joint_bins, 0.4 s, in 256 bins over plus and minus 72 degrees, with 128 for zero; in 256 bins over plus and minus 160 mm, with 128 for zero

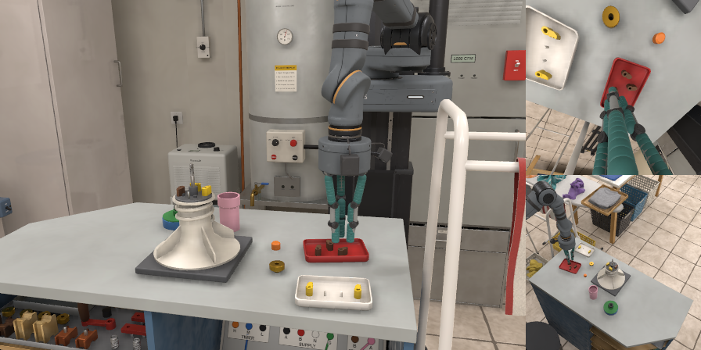R joints -30 52 55 117 -2 10 -9, 498 -45 55, 1 0 -100, -29 -96 0, 19. Torso joints 882. Camera 1385 13 436, -93 -23 -28, -24 97 -2

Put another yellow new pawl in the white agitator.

135 111 125 116 123 145 103 36 128
